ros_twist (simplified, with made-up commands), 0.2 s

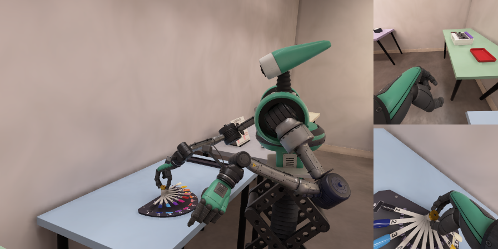R 534 57 73, 1 1 -100, 95 -32 1, 21, tips 10 27 124, 23 64 125, 6 63 125, -10 42 56, -22 42 51. L 260 583 219, 54 1 -84, 5 -100 2, 21, tips 15 -22 124, 15 -72 125, 7 -44 74, -9 -40 66, -21 -39 60. Base. Camera 64 1428 677, 25 -95 -20, -96 -27 4

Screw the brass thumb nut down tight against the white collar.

right_twist: {linear: {x: 0.004, y: 0.004, z: 0.002}, angular: {x: 0.01, y: 0.03, z: 1.55}}
right_gripper: {position: 0.024}
right_thumb: {thumb_x: 0.000, thumb_y: -0.009, thumb_z: -0.001}
right_index: {index_x: 0.000, index_y: 0.006, index_z: 0.001}
right_middle: {middle_x: 0.000, middle_y: 0.008, middle_z: 0.001}
right_ring: {ring_x: 0.000, ring_y: 0.000, ring_z: 0.000}
right_little: {little_x: 0.000, little_y: 0.000, little_z: 0.000}
left_twist: {linear: {x: 0.000, y: 0.000, z: 0.000}, angular: {x: 0.00, y: 0.00, z: 0.00}}
left_gripper: {position: 0.022}
left_thumb: {thumb_x: 0.000, thumb_y: 0.000, thumb_z: 0.000}
left_index: {index_x: 0.000, index_y: 0.000, index_z: 0.000}
left_middle: {middle_x: 0.000, middle_y: 0.000, middle_z: 0.000}
left_ring: {ring_x: 0.000, ring_y: 0.000, ring_z: 0.000}
left_little: {little_x: 0.000, little_y: 0.000, little_z: 0.000}
cmd_vel: {linear: {x: 0.000, y: 0.000}, angular: {z: 0.00}}
